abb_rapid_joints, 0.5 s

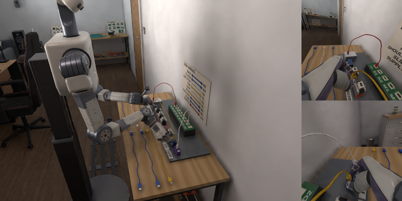R joints 6 5 -38 83 -48 -82 151, 523 -163 70, 71 -1 -70, -2 -100 -1, 13, tips 15 27 124, 15 67 125, 6 43 71, -10 39 63, -21 39 56. L joints 0 5 -38 99 -51 -90 142, 486 150 133, 71 0 -71, 0 -100 0, 4, tips 14 -33 124, 16 -60 125, 7 -45 63, -10 -43 55, -22 -42 50. Torso joints 886. Base. Camera 216 -1069 850, 17 86 -48, 98 -22 -4
T_ROB_R: MoveAbsJ [5.8,5.1,-37.7,82.7,-48.2,-81.9,151.2], vmax, fine, tool0;
T_ROB_R: g_MoveTo 12.7;
T_ROB_R: Set_thumb [14.6,27.0,124.2];
T_ROB_R: Set_index [15.4,66.8,125.1];
T_ROB_R: Set_middle [6.2,42.6,71.3];
T_ROB_R: Set_ring [-9.6,39.4,63.4];
T_ROB_R: Set_little [-21.4,39.1,56.1];
T_ROB_L: MoveAbsJ [0.2,5.3,-38.1,99.1,-51.2,-89.8,141.5], vmax, fine, tool0;
T_ROB_L: g_MoveTo 4.5;
T_ROB_L: Set_thumb [13.8,-32.9,124.2];
T_ROB_L: Set_index [15.6,-59.9,125.2];
T_ROB_L: Set_middle [6.8,-44.8,62.8];
T_ROB_L: Set_ring [-10.1,-43.5,55.4];
T_ROB_L: Set_little [-22.1,-42.0,50.4];
Set_torso [885.8];
Set_base [0.0,0.0,0.0];

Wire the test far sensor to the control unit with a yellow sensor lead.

T_ROB_R: MoveAbsJ [-0.4,8.8,-39.0,97.2,-49.0,-88.3,141.7], vmax, fine, tool0;
T_ROB_R: g_MoveTo 12.3;
T_ROB_R: Set_thumb [14.7,27.0,124.4];
T_ROB_R: Set_index [15.2,66.7,124.9];
T_ROB_R: Set_middle [5.7,43.3,73.3];
T_ROB_R: Set_ring [-9.6,40.2,65.7];
T_ROB_R: Set_little [-21.4,39.0,59.0];
T_ROB_L: g_MoveTo 0.0;
T_ROB_L: Set_thumb [15.9,-44.5,120.5];
T_ROB_L: Set_index [17.5,-49.7,122.1];
T_ROB_L: Set_middle [6.7,-44.5,62.9];
T_ROB_L: Set_ring [-10.3,-43.7,55.3];
T_ROB_L: Set_little [-21.7,-42.0,50.4];
Set_base [0.0,0.2,0.0];
